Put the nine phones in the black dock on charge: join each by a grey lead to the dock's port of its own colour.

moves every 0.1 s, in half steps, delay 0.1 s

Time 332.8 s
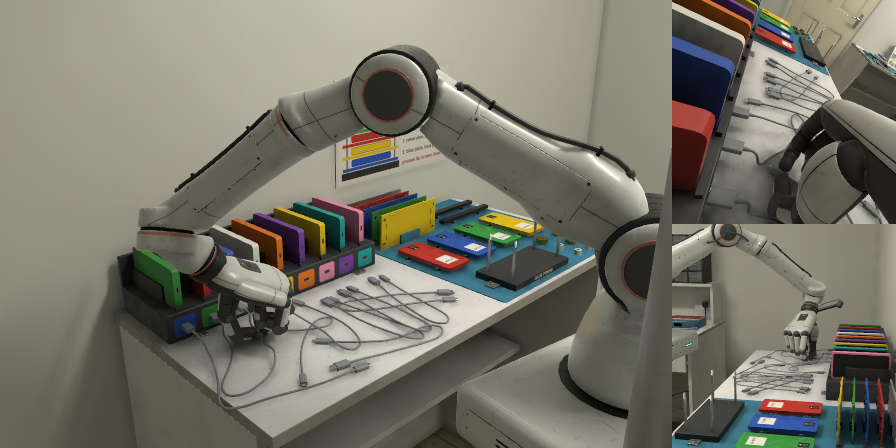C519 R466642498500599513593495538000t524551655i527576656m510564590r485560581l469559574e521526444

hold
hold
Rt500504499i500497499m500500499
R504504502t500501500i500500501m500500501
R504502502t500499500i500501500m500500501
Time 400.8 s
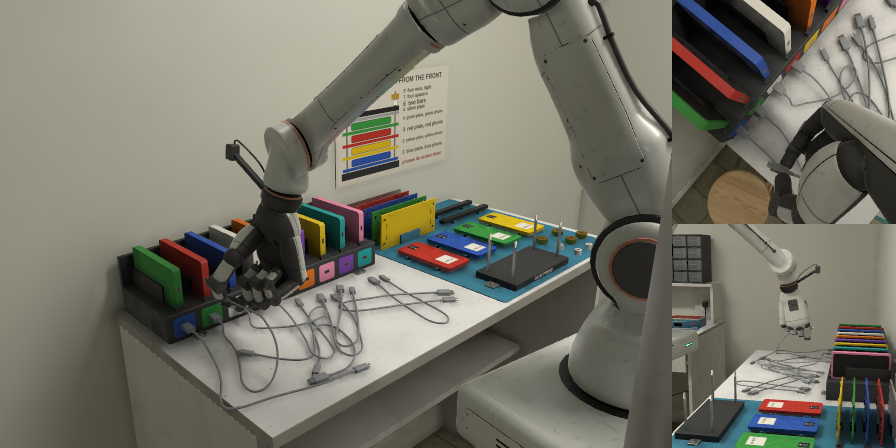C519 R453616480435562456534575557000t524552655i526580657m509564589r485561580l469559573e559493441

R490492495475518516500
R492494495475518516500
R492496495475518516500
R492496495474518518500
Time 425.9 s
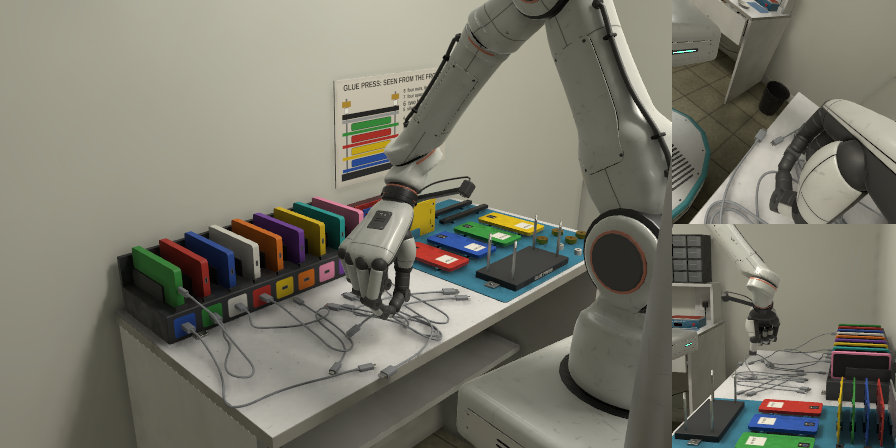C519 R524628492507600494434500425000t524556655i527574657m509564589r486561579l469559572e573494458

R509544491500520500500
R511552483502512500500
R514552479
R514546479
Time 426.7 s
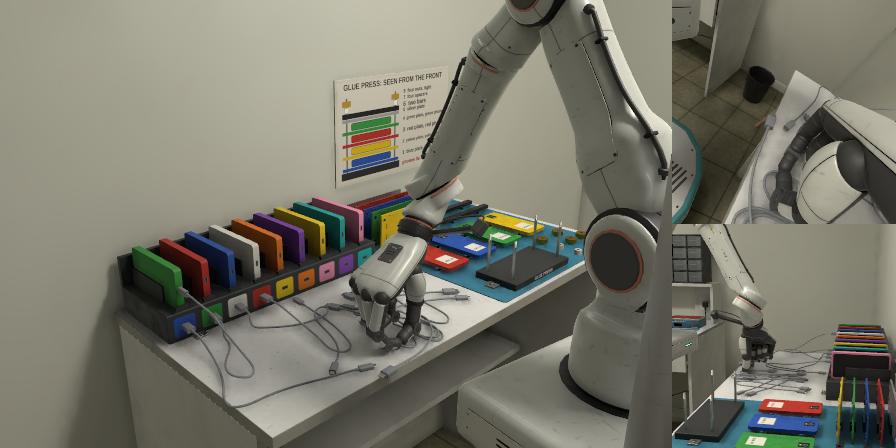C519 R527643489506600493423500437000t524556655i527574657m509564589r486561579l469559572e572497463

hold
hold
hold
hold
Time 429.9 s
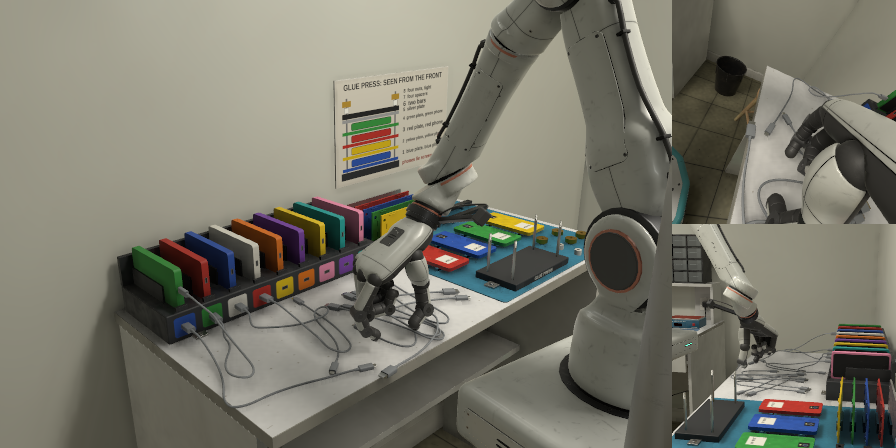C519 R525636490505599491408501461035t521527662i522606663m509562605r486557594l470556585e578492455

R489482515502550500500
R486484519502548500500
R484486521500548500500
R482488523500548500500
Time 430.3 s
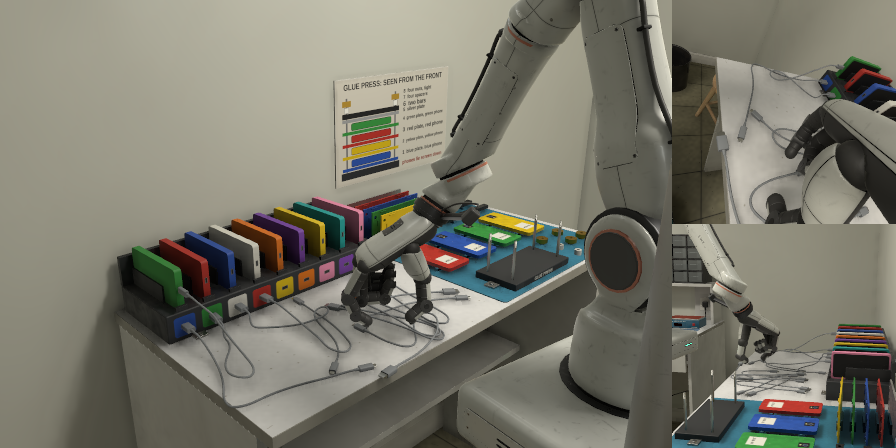C519 R523632494502600491400502497035t521527662i522605664m509562605r486557594l470556585e581488447

R480492520500548500500
R480496520500548498500
R480498524500548498500
R478496528500548498500
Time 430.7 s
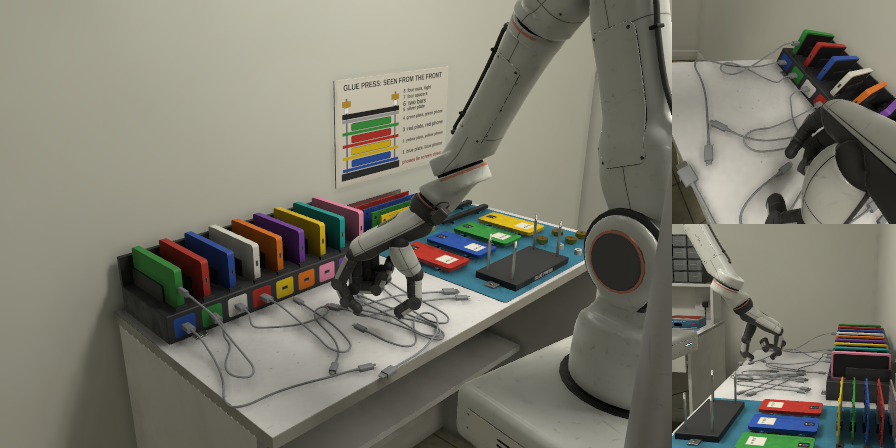C519 R518631498499599489406503534035t521527662i522605664m509562605r486557594l470556585e582486442

R474494530502548498500
R471492532504548498500
R469492532504550498500
R467492533504550498500
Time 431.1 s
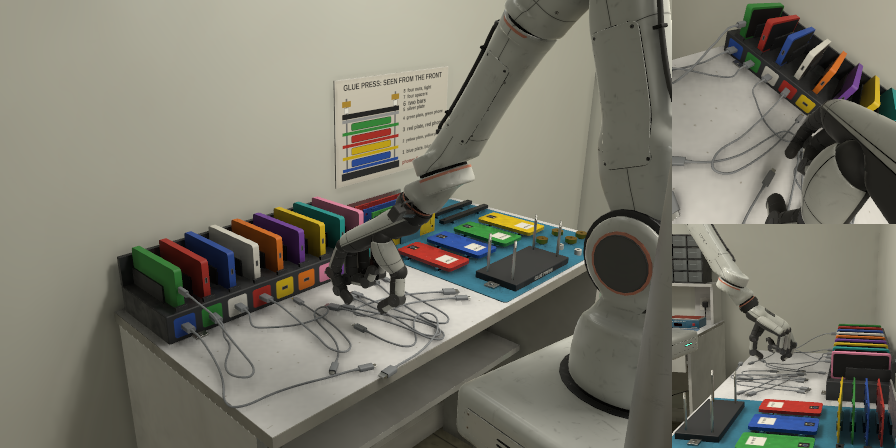C519 R512630505497599489425504565035t521527662i522605664m509562605r486557594l470556585e580486440

R465490535506548498500
R465490535508548497500
R465490535508548497500
R467494533508546499500
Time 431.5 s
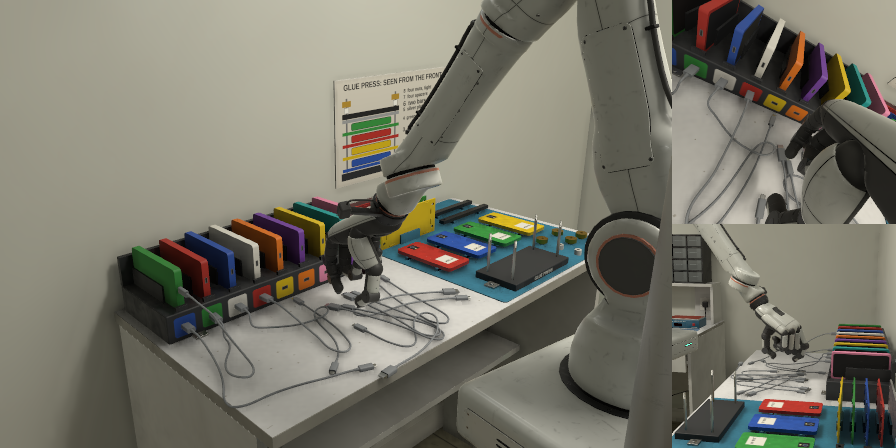C519 R505629513495600494455503589035t521527662i522605664m509562605r486557594l470556585e575487440

R469496532508548501500
R472498528508548501500
R474500524506548500500
R476500522504548502500
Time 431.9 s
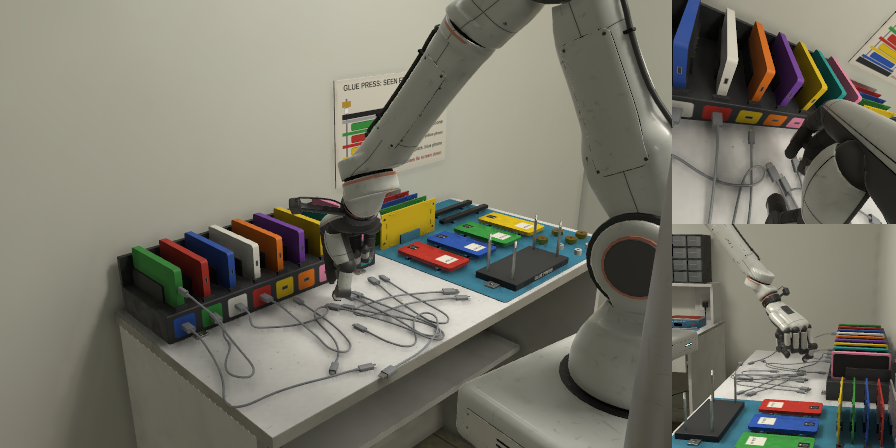C519 R499629520493600500489499599035t521527662i522605664m509562605r486557594l470556585e566490442

R478502520504548502500
R481502516502548502500
R483502515502548502500
R485502515502548502500
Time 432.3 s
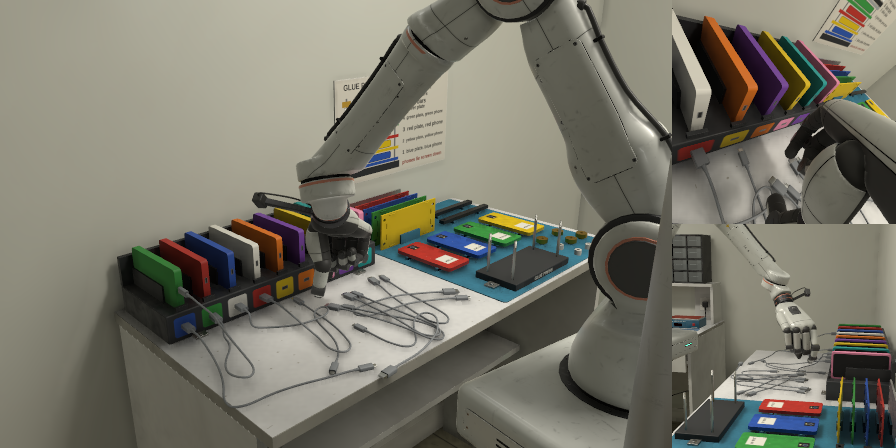C519 R494629525492600505526498596035t521527662i522605664m509562605r486557594l470556585e556495446

R487504511500548502500
R489504509498548502500
R493504507498548500500
R494506505498546500500
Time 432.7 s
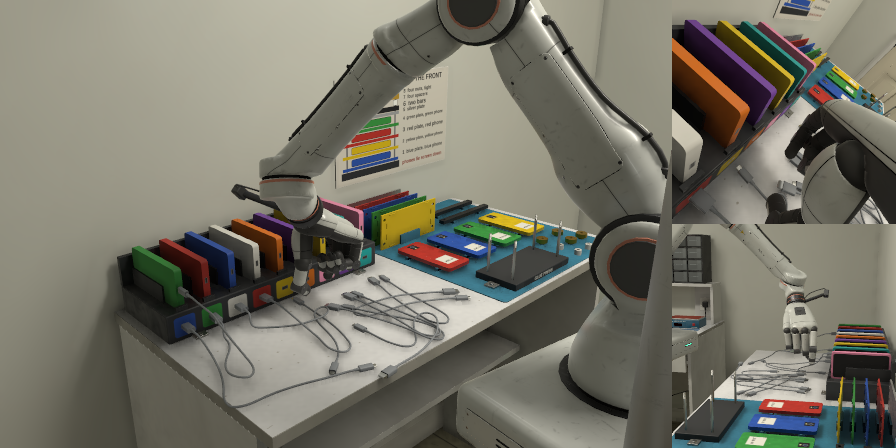C519 R491630528493599507560499580035t521527662i522605664m509562605r486557594l470556585e547502450

R496506502496538500500
R500506498496528500500
R502504498498516502500
hold
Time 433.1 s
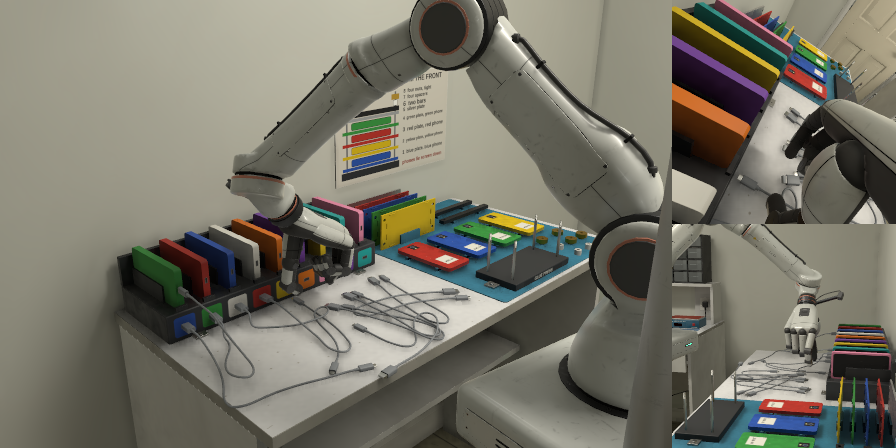C519 R490632528495600507581500559035t521527662i522605664m509562605r486557594l470556585e541509454

hold
hold
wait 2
R504496502
hold
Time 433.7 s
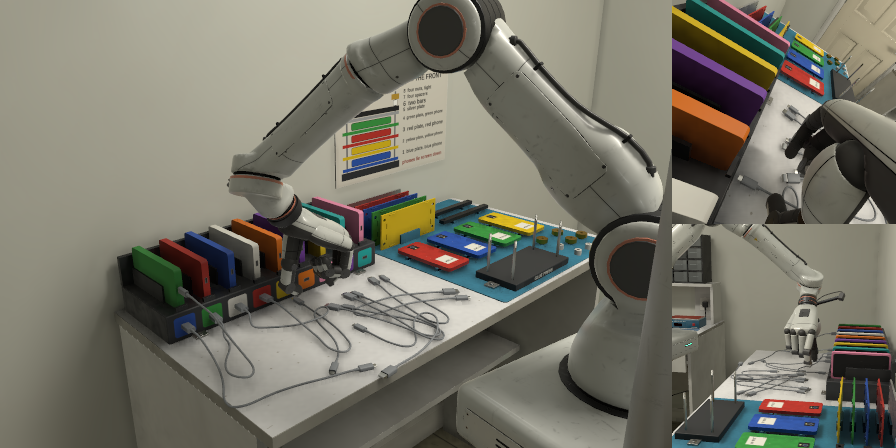C519 R490632528494600507582501557035t521527662i522605664m509562605r486557594l470556585e540509454

hold
hold
R495508512500498500500
R481526533500494498500
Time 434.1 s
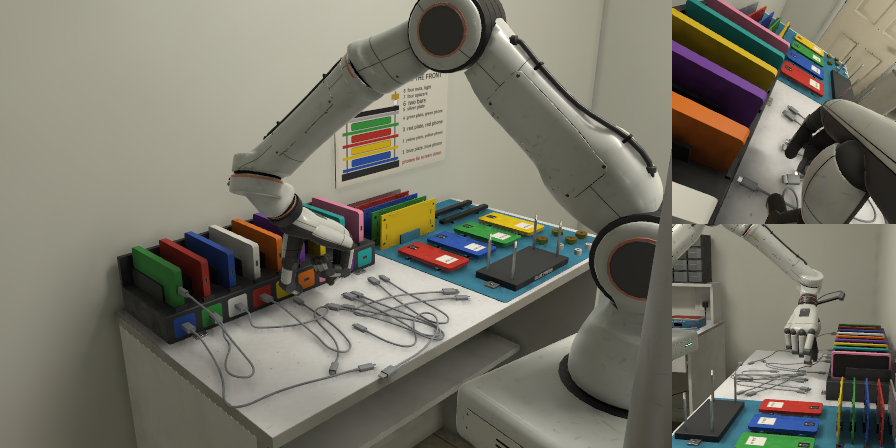C519 R490632529494600507582501558035t521527662i522605664m509562605r486557594l470556585e540509454

R479536534500492498500
R490532519
R500520504
R502514498502500502500
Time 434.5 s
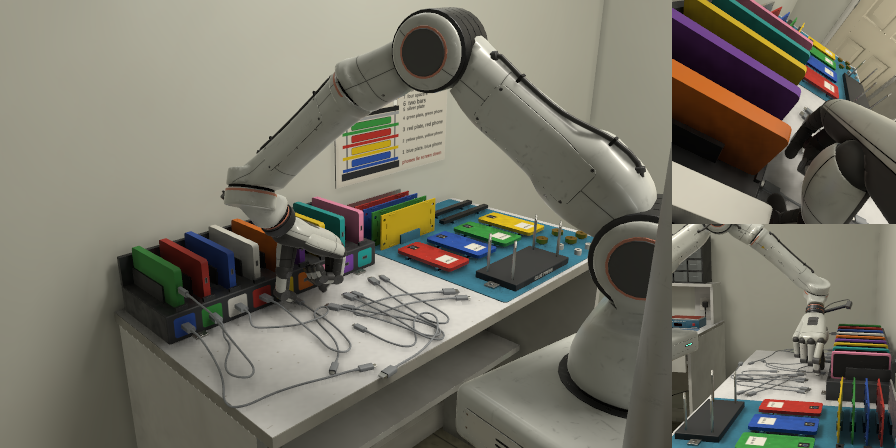C519 R486639534496600506580500561035t521527662i522605664m509562605r486557594l470556585e536516458

R502510498
R502508500
R504506500
Rt501500501
hold
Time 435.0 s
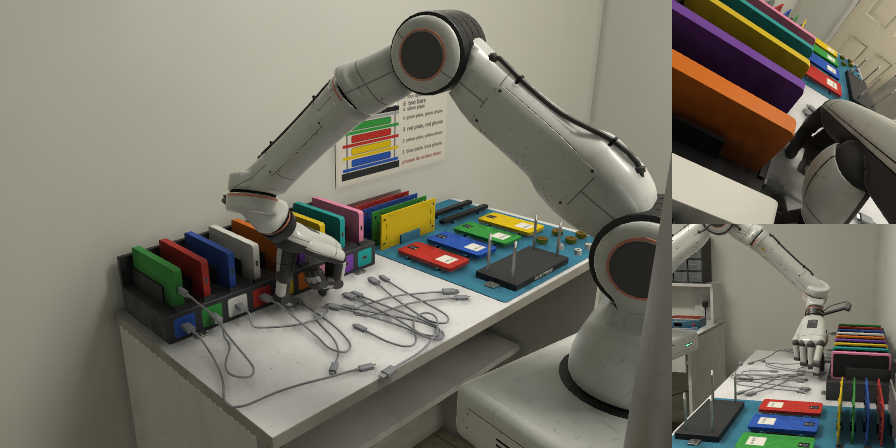C519 R486641534494600507580500561034t521528661i522605663m509562605r486557594l470556585e536517459

Rt502500501
hold
Rt503506493i502495493
R504504498t503511493i502489493
Rt502511495i502489495
R502498498t501507499
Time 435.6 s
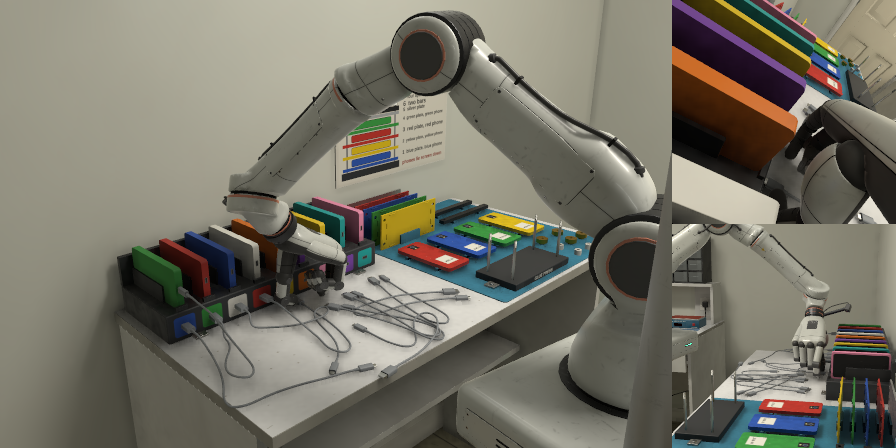C519 R486642534495600507580500561025t523534656i523599658m509562605r486557594l470556585e535517459

R502500500i501494500
R502502500t500502500i500495500
R502502500t500502500i500496500
R502502498t500503500
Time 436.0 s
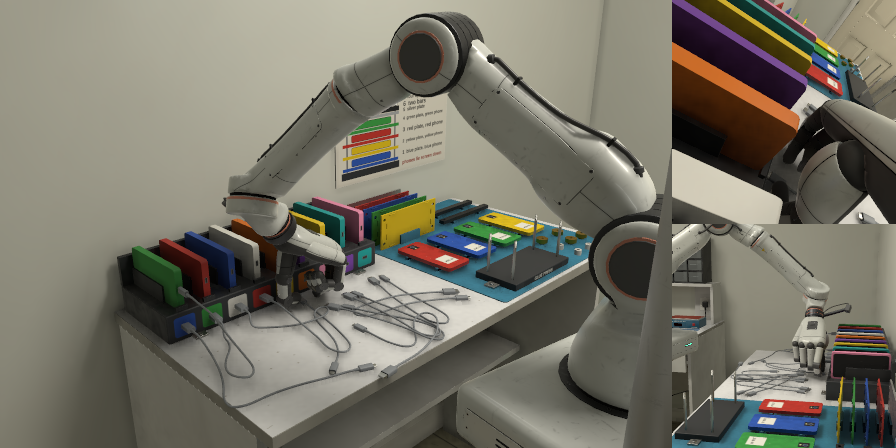C519 R486642534495600507580500561014t524541655i525590657m509562605r486557594l470556585e535517459

R502502498t500503499
R504504500t501508496i502490496m500500498r500501498l500500498
R504504500t502516493i504483492m500500495r500500496l500500496
Rt500499501i500502501m500500501r499500500l500500501
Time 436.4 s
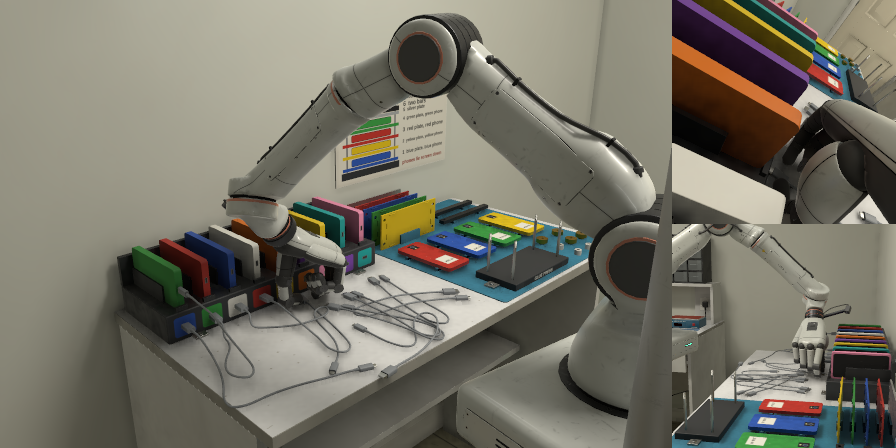C519 R486643534495600507580500561008t524545654i525587656m509561604r486557594l470556584e535518459

Rr500500502l500500502
R502500498t499493504i497510504
Rt499496502
hold
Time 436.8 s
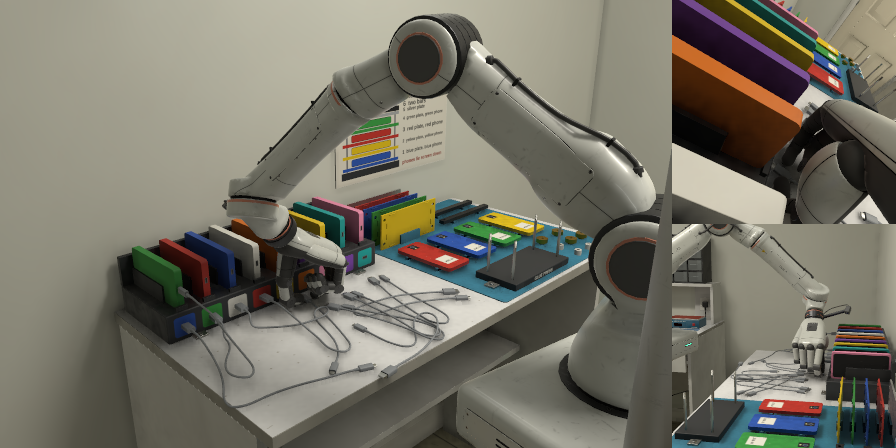C519 R486643534495600507580500561007t525546654i525587656m509561605r486557594l469556585e535518459

Ri499503501
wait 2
R504504498502506498500t500505501i500496501
R504504494506518496500t500505500
R505506492506520496500i500495500
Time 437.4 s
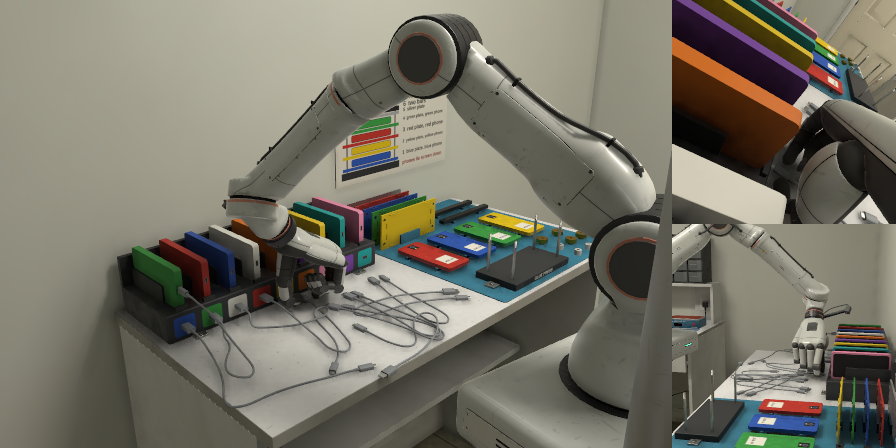C519 R486643534495600508581499559008t524546655i525589657m509561605r486557594l469556585e534518459

R504506494502512498500t500503500i501495500
Ri501495500
Ri501495500
Rt500502500i500498500
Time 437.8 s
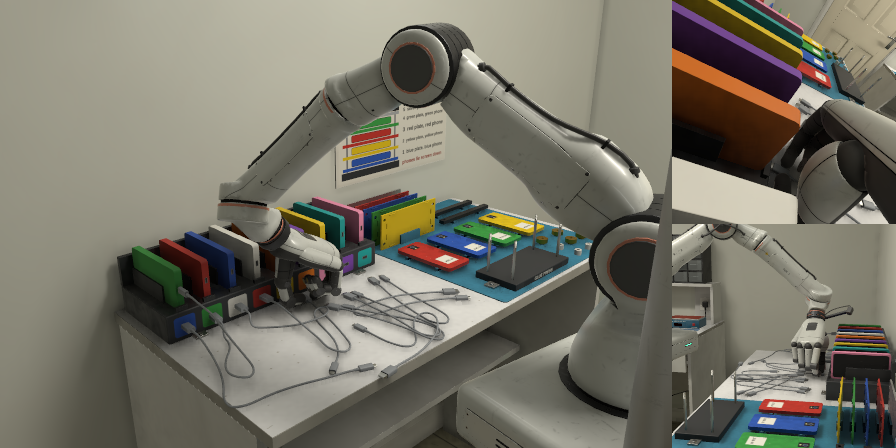C519 R486643533498599511586497551000t525551654i526582657m509561605r486557594l469556585e532521459

Rt500499500i500499499r500500499
Rt500502499i500497498m500501497r500500497l501500497
Rt501504498i501495497m500500495r500500496l501501496
Rr500500496
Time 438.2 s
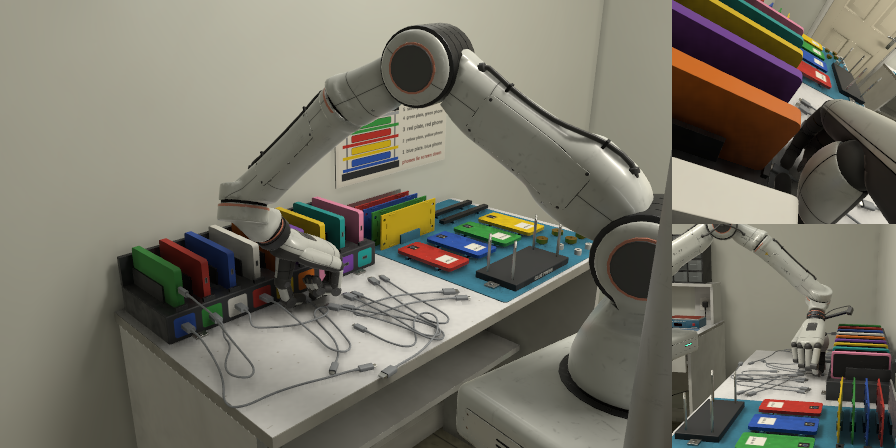C519 R486643533498599511586497551000t525551653i526581656m509562604r486557593l470556584e532521459

Rm500500495r500500496l501501496
Rt500504499i500496499m500500496r500500496
R504500500t501511496i501490495m500500496r500501496l500501497
R504494500t502520491i503481490m500500496r500501496l500501497
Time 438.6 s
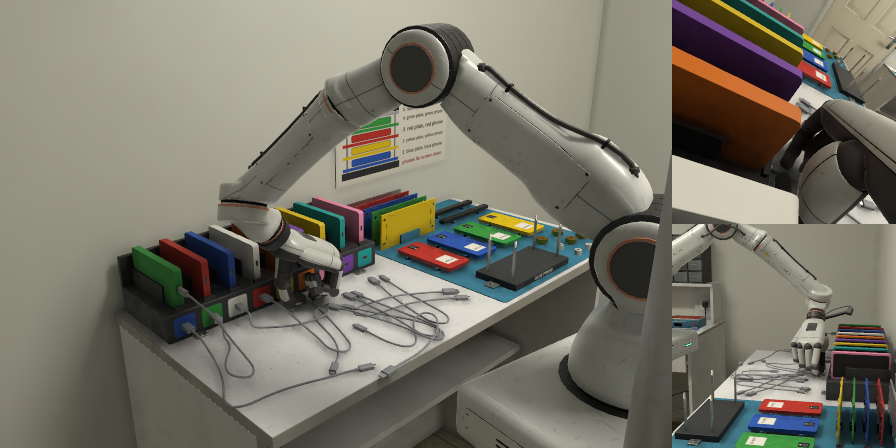C519 R486643533498599511586497551000t525552653i526580655m509562598r486557587l470557579e532521459

R510484503t504526486i506476485m500500496r499501496l500501497
R519474508t504526485i505475483m500500496r499501496l500501497
R529464512t505527485i504473482m500501497l500501497
R537460515m500501497r500502498
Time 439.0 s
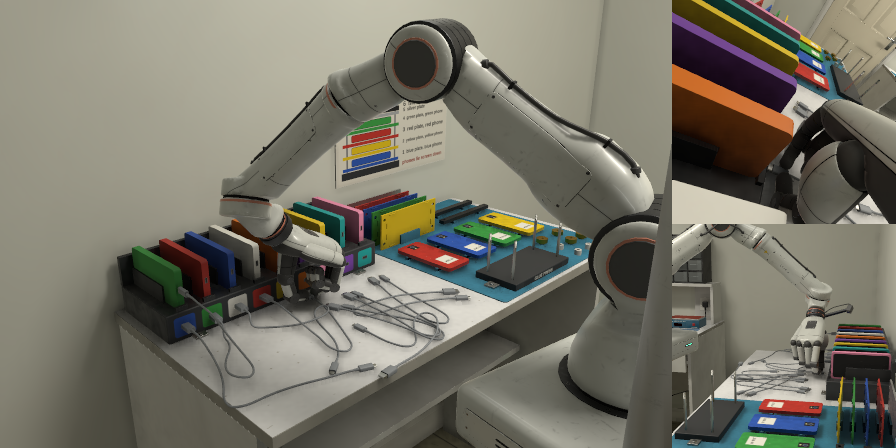C519 R488641534498599511586496551000t523553654i526580657m509562593r486558582l469559575e534519459

R541452509m500502498r500502498
R540446497t506528484l500500499
R529456492
R514478495
